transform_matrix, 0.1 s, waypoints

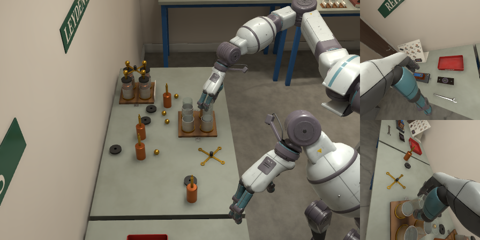R 382 -650 171, 5 -17 -98, 96 27 0, 43, tips 22 26 153, 30 89 155, 6 89 155. L 777 -31 401, 0 0 -100, -100 0 0, 119, tips 22 14 152, 30 -130 154, 6 -130 154. Base. Camera 1322 352 1243, -46 -60 -65, -79 62 -1
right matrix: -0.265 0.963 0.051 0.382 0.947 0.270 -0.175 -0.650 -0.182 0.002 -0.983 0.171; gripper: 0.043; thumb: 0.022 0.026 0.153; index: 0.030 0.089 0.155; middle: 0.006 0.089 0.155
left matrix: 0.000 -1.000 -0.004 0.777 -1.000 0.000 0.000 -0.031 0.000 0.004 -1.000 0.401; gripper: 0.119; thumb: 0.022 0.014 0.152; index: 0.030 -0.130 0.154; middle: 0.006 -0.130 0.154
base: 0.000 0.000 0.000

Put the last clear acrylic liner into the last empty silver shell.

right matrix: -0.265 0.963 0.053 0.382 0.945 0.270 -0.184 -0.650 -0.191 0.001 -0.982 0.157; gripper: 0.029; thumb: 0.023 0.042 0.150; index: 0.030 0.078 0.153; middle: 0.006 0.083 0.153
left matrix: 0.000 -1.000 0.000 0.777 -1.000 0.000 0.000 -0.031 0.000 0.000 -1.000 0.401
base: 0.000 0.001 0.001
